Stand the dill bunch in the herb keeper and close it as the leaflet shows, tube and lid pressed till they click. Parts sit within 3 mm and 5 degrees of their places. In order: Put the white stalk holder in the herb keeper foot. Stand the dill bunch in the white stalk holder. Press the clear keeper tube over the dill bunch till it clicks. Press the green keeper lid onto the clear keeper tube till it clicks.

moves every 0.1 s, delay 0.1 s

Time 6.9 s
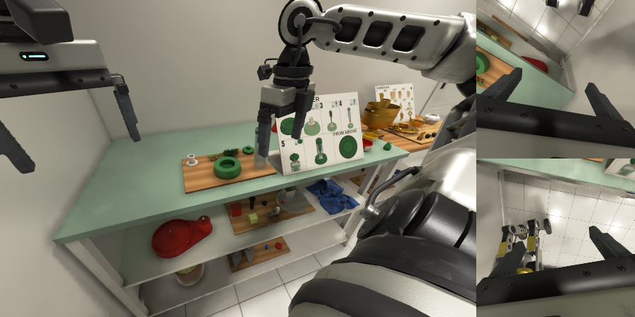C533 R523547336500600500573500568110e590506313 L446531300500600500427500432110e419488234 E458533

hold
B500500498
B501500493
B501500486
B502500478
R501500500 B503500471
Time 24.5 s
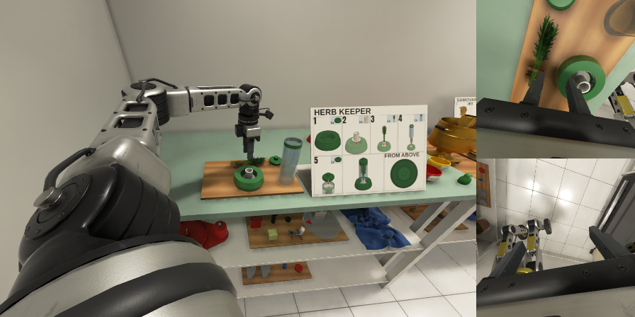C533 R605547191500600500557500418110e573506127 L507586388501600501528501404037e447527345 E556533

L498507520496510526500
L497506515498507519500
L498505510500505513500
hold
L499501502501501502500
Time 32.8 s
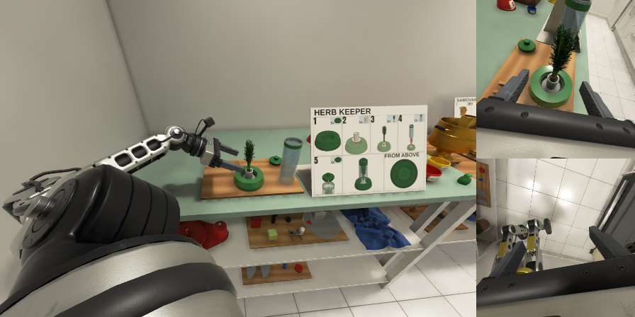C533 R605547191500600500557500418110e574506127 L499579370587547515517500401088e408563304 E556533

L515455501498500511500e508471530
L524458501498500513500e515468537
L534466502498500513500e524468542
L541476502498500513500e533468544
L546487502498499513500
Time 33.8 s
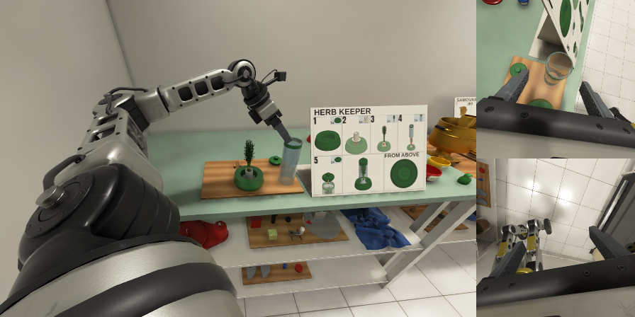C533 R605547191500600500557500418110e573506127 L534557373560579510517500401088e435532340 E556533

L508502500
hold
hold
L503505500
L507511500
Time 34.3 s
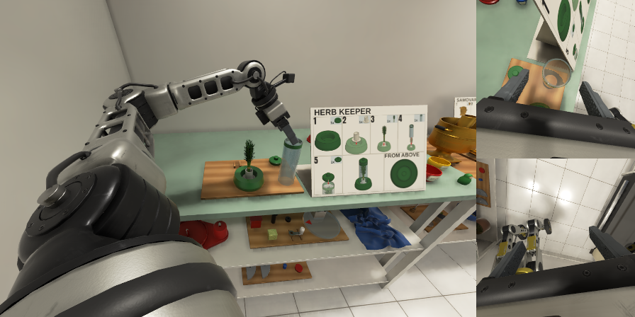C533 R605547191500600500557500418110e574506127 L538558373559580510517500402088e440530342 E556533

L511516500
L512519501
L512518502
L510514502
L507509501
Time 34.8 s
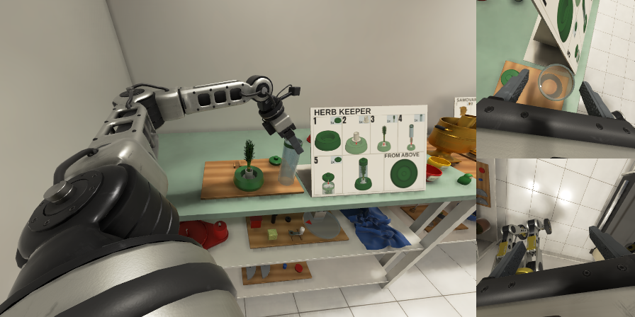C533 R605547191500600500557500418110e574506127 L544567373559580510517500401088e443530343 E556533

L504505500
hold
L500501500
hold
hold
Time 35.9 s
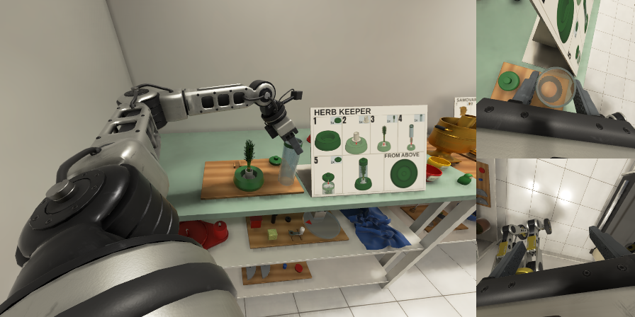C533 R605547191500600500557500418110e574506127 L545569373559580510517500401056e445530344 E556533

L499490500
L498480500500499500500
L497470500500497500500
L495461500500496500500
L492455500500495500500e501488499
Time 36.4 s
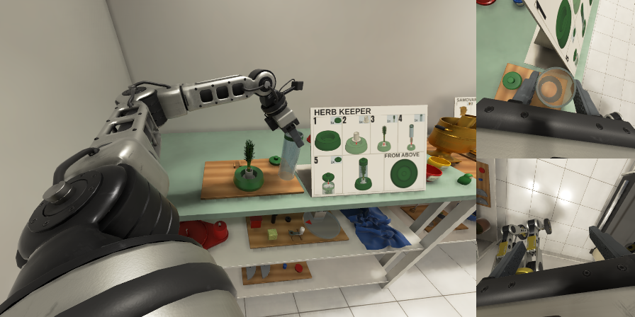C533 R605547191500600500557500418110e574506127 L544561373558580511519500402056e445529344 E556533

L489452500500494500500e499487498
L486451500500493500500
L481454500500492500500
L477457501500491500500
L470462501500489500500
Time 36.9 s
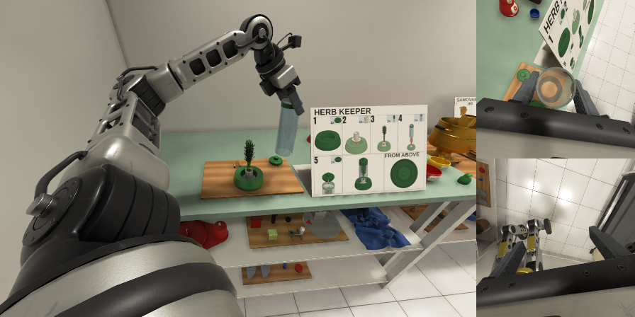C533 R605547191500600500557500418110e573505127 L537536373557580518531500405056e444523343 E556533

L465468501500489500500
L461479500500489500500
L460489500500490500500
L465497501500492500500
L474503501500494500500
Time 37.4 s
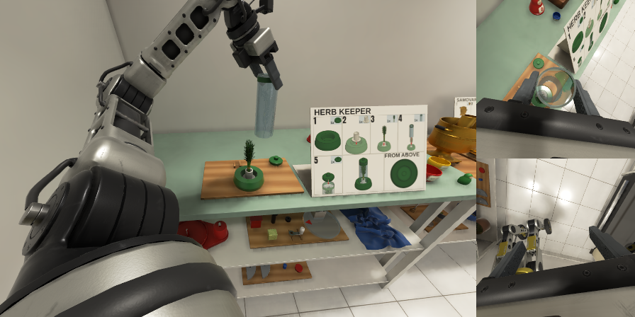C533 R605547191500600500557500418110e574505127 L518521373552580529549500413056e438525340 E556533

L485505500500496501500
L493504500
L498503500
hold
L500500500
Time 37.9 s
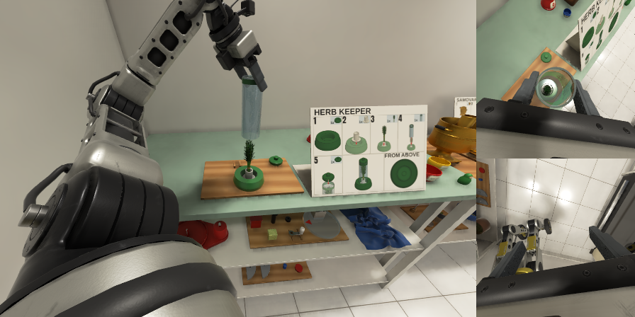C533 R605547191500600500557500418110e574505127 L510523373550581533555500416056e433529339 E556533

hold
L500500500
L500505500
L500511500
L500520500
L500528500
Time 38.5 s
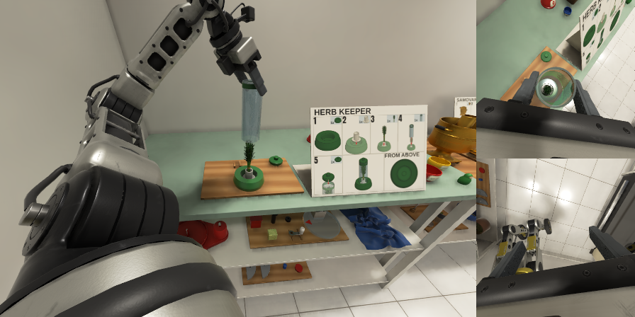C533 R605547191500600500557500418110e573505127 L510526373550581533555500416056e433530338 E556533

L500534500
L500537500
L499538500
L499537499e488516490
L500535499e490515491
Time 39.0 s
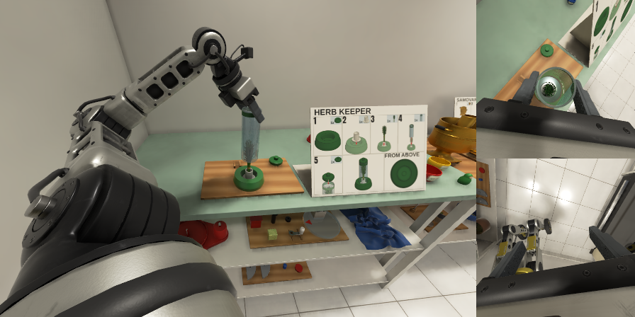C533 R605547191500600500557500418110e574505127 L510546373549581533555500416056e425538333 E556533

L500531500
L500523500
L500514500
L500506500
hold
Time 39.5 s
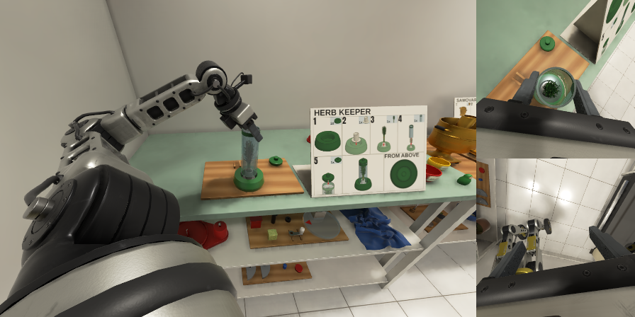C533 R605548191500600500557500418110e574506127 L510559373550580533555500416056e422543330 E556533

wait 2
L500500499
L500503499
L500505500
L499506500
L499505500
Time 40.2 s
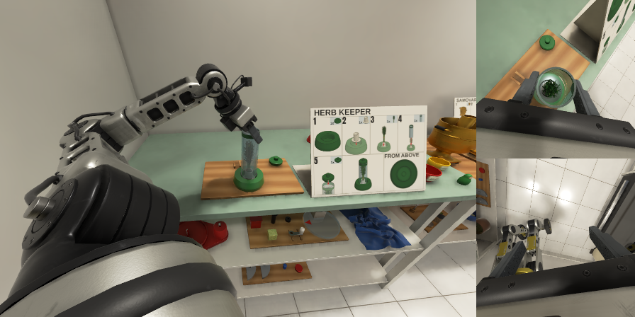C533 R605548191500600500557500418110e574506127 L510561373550581532555500416056e421543329 E556533

L500505500
L500505500
L500506500
L500506500
L500506500
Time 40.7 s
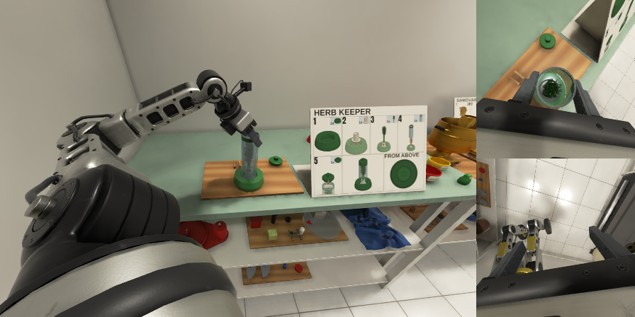C533 R605548191500600500557500418110e574506127 L510563373550580533555500416056e420544328 E556533

L500505500
L500505500
L500505500
L500506500
L500509500500500500500
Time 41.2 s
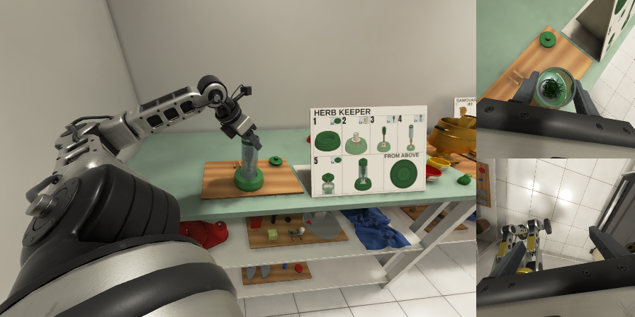C533 R605548191500600500557500418110e574506127 L510566373550580533555500416056e420544328 E556533

L500511500
L500513501
L500515500
L500501500
hold
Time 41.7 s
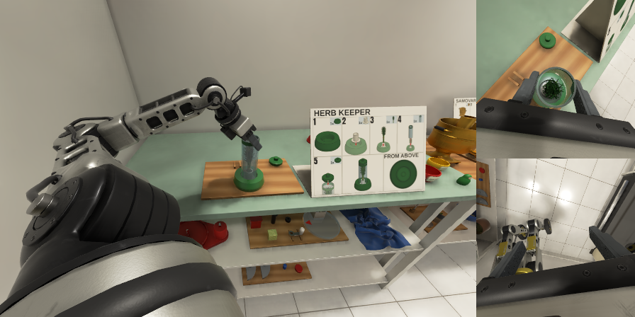C533 R605548191500600500557500418110e574506128 L510566374551579534554500416057e419545328 E556533

L500501500
hold
hold
hold
L499500499
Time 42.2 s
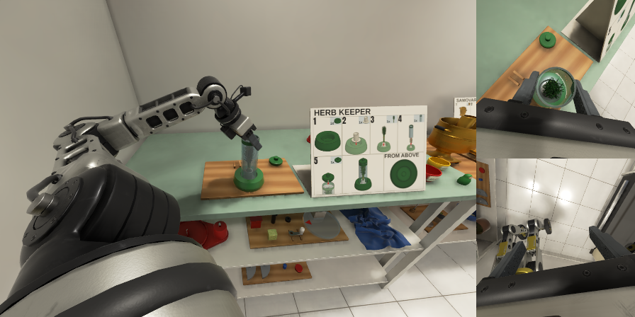C533 R605548191500600500557500418110e574506127 L510566373550580533555500416056e419544327 E556533

hold
L499499500
L499498500
hold
hold
L500500500500500500500
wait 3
L500500500500500500521
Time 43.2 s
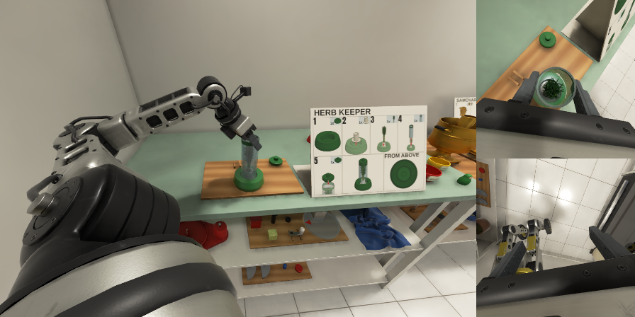C533 R605548191500600500557500418110e574506127 L510566373550580533555500416056e419544328 E556533

hold
hold
hold
L499498499
L497495498
L494490496
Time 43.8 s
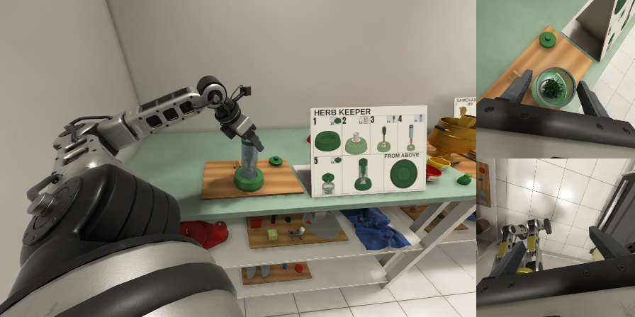C533 R605548191500600500557500418110e574506127 L510566373550580533555500416077e419544327 E556533

L490484494
L490481494
L495479499499502501500
L503482507499506501500
L514489518499509501500
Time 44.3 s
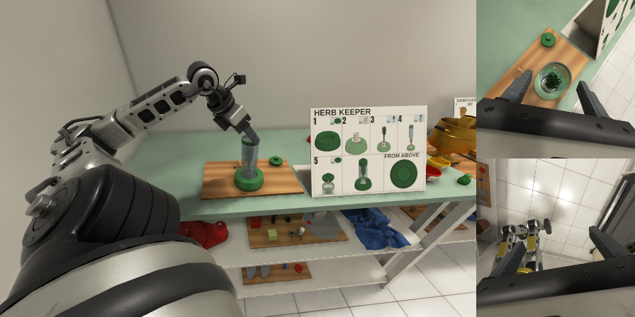C533 R605548191500600500557500418110e574506127 L506557371550580532554500416077e419544327 E556533

L524499526499511501500
L530511531500513502500
L531520534500513502500
L529529533500513502500
L525537530500512501500
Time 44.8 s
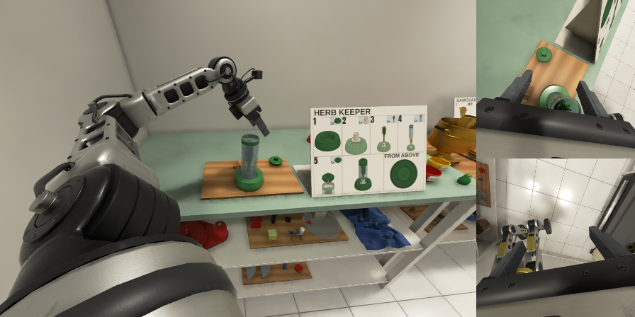C533 R605548191500600500557500418110e574506127 L518559385553582519534500406077e431534337 E556533

L522543527500511501500
L518544524500510501500e532493512
L514541520500508501500
L510533515501505501500
L506525509501504501500
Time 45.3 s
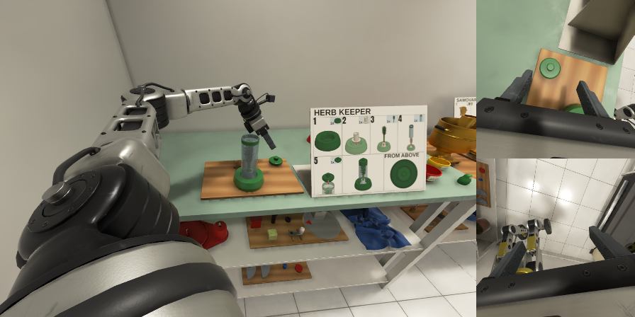C533 R605548191500600500557500418110e574506127 L529578398554584508516499401077e448530345 E556533

L503515506
L501507503
hold
hold
L503505500500500500464
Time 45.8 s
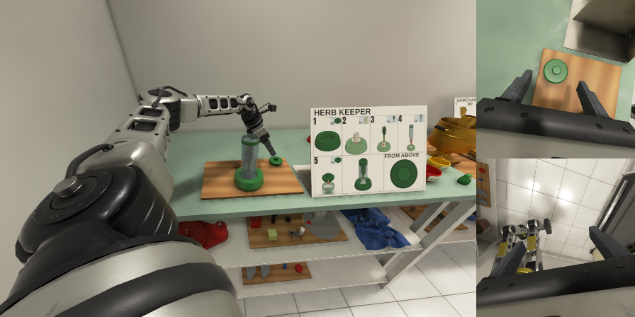C533 R605548191500600500557500418110e574506127 L531588402554584506511500401077e453531347 E556533

L507510499500501499500
L512516499
L514520500
L513519500
L510515501
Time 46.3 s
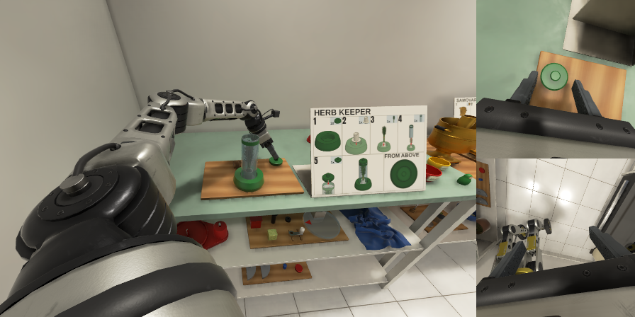C533 R605548191500600500557500418110e574506127 L536594402554584505510500400045e458533348 E556533

L506510501
L504506501
hold
L500501500
hold
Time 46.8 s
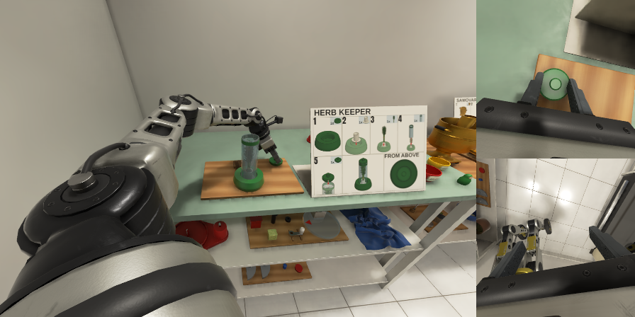C533 R605548191500600500557500418110e574506127 L539599403555584505510500401041e462535348 E556533

hold
L500500500500500500460
L500500500500500500460
L500501500500500500470
hold
L500498500
L500494500
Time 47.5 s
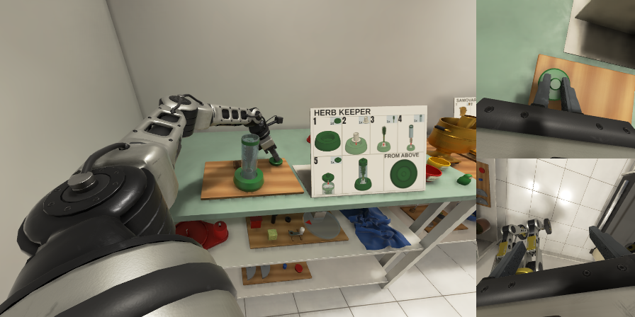C533 R605548191500600500557500418110e574506127 L539599403555584506510500401018e462535348 E556533

L500485499
L499476498500499500500
L497467497500497500500
L496459496500496500500
L494453494500495500500e484484496
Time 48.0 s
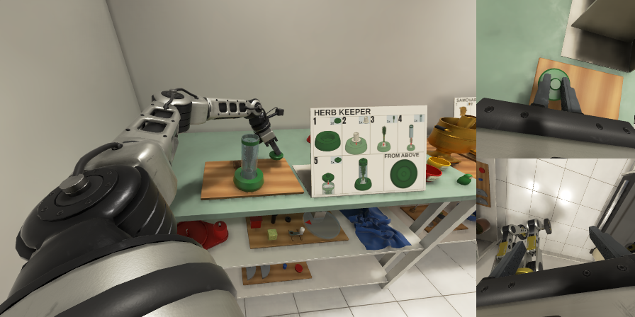C533 R605548191500600500557500418110e574506127 L538589402554584507512500401018e458532348 E556533

L493451492499495500500e484485495
L490452490499494500500e482489494
L487455487500493500500
L483458483500493500500
L479462480500492500500
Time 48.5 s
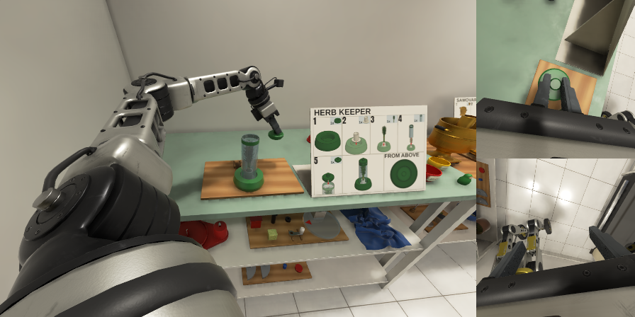C533 R605548191500600500557500418110e574506127 L533563397553584513523500403018e448525345 E556533

L475469476500492500500
L471477472499491500500
L468486470499491500500
L468496469499492501500
L472503472499493501500
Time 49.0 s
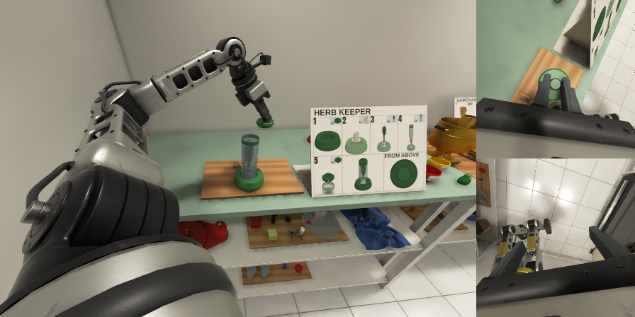C533 R605548191500600500557500418110e574506127 L519548383551583522539500408018e433531339 E556533

L478507479500495500500
L485508486500497500500
L492507492
L497504497
hold
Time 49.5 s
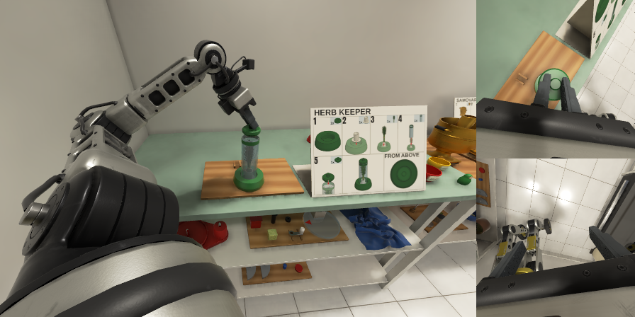C533 R605548191500600500557500418110e574506127 L509550373549583526547500412018e425540333 E556533

hold
L500501500
L500503500
L500505500
L501506500
L501506500
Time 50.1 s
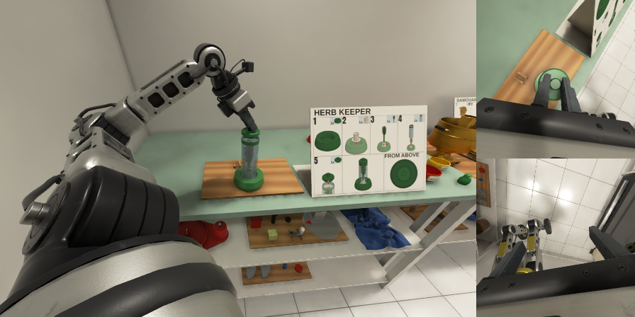C533 R605548191500600500557500418110e574506127 L509552372549583526547500412018e424541332 E556533

L500505500
L499505500
L500507500e500505499
L500506500
L500507500
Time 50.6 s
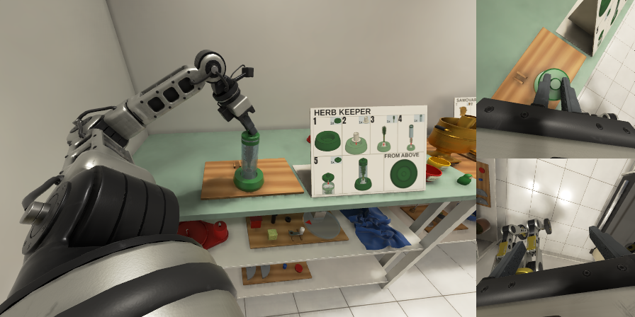C533 R605548191500600500557500418110e574506127 L509555373549583526547500412018e424542332 E556533

L500510500499500501500
L500511500
L500514500
L500516500
L500501501499500501500
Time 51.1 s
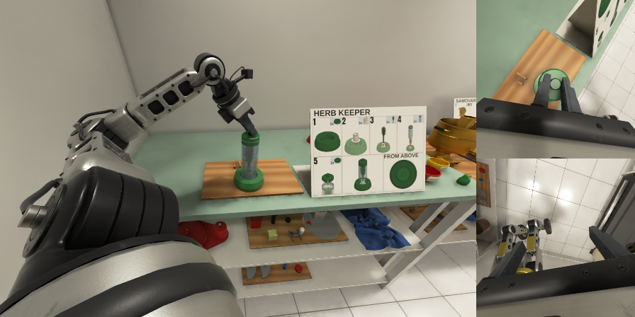C533 R605548191500600500557500418110e574506127 L509556373550582527547501412018e423544332 E556533

L500501501498500502500
hold
hold
hold
hold
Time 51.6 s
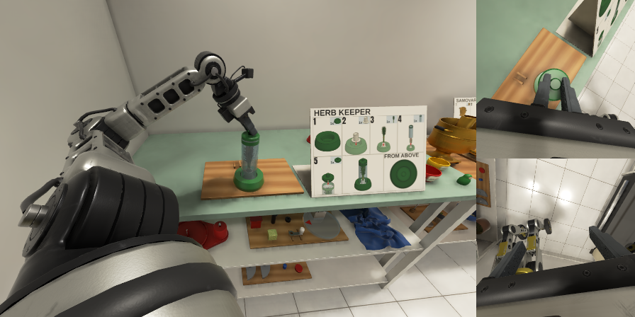C533 R605548191500600500557500418110e574506127 L509555373549583526547500412018e423543332 E556533

L500501500499500501500
L500500500
L500499500
hold
hold
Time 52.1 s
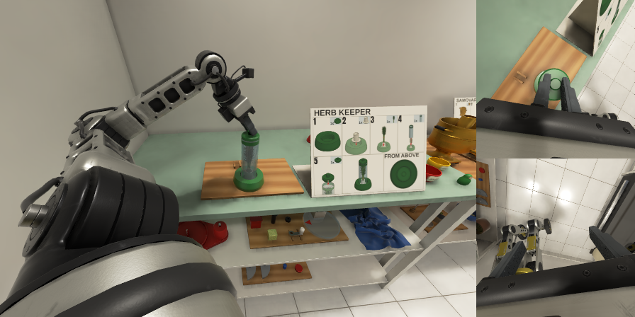C533 R605548191500600500557500418110e574506127 L509555372548584526547500412018e424542332 E556533

L501499500500500500527
hold
L500499500
hold
L499498499500500499500
L497496498500500498500
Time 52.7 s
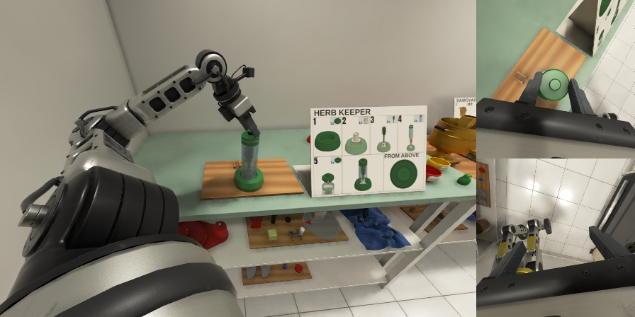C533 R605548191500600500557500418110e574506127 L509555372548584526547500412045e424542332 E556533

L494491497501500497500
L491486496503500496500
L487484493504500493500
L482484491505500489500
L480488490506500487500e486533477
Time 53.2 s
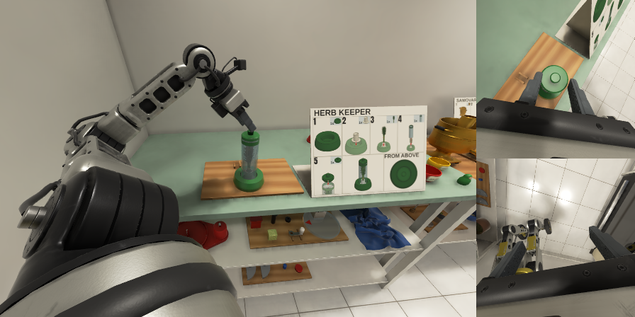C533 R605548191500600500557500418110e574506127 L505549370554579529547500412045e421546329 E556533

L480493490507500487500e489536474
L484496492506500488500
L489499494504500491500
L493500496502501495500
hold
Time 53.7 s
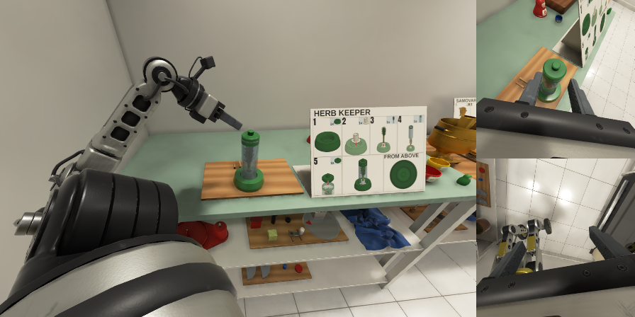C533 R605548191500600500557500418110e574506127 L496546365570561537547500412045e415563316 E556533

L500500500500500500500
hold
hold
hold
hold
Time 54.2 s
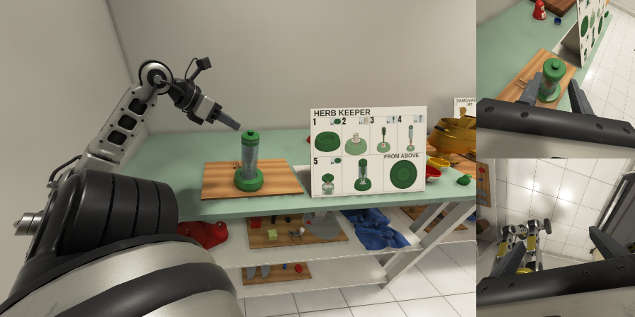C533 R605548191500600500557500418110e574506127 L495546365571560537547500412045e415564315 E556533

hold
hold
hold
hold
hold
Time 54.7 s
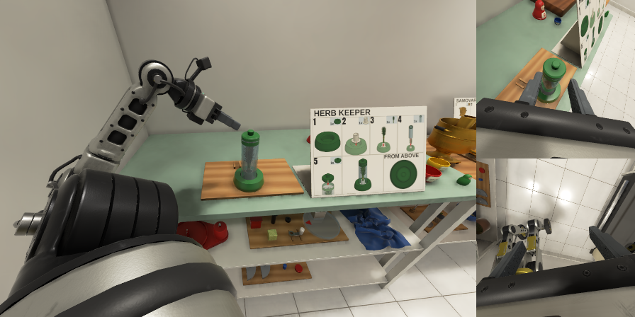C533 R605548191500600500557500418110e574506127 L495546365571560537547500412045e415564315 E556533

done
